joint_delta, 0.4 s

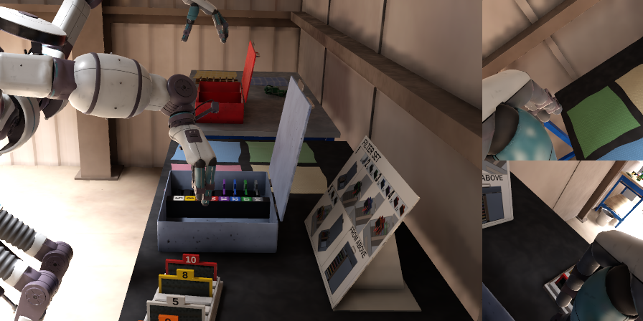R joints 7 120 25 107 -105 84 -75, 708 -555 1018, 4 -3 -100, 34 -94 4, 2, tips 22 42 153, 24 75 155, 9 54 93. L joints 21 131 40 103 111 -68 39, 686 307 1282, 0 0 -100, -100 0 0, 119, tips 21 13 152, 30 -130 154, 6 -130 154. Torso joints 305. Base. Camera 745 -1747 1535, 4 94 -34, 100 -3 3

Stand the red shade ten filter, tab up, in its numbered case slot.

R492493483424515559543499t500500500i500500500m500500500 L500501500500500500500500 B500500500
